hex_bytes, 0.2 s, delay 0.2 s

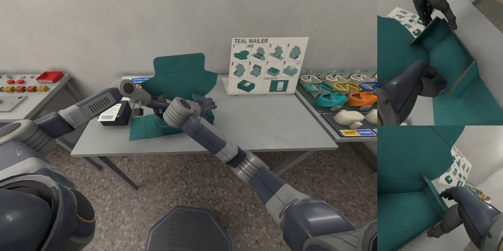R 53 431 420, 15 95 27, 57 -31 76, 96, tips 15 -11 122, 22 99 126, 4 106 125, -12 107 122, -28 103 103. L -125 496 462, 2 100 7, -94 4 -35, 0, tips 14 -43 123, 20 -56 126, 5 -54 125, -12 -52 121, -21 -50 109. Base. Head 7 51. Camera 519, 0 77 64, 100 0 0

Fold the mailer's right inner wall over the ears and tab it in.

7E37F080C8177B27110267E87E0806800800800800800800800800800800800800800800800800800800FFF800800800800800800800800800800800800800800800800800800800800
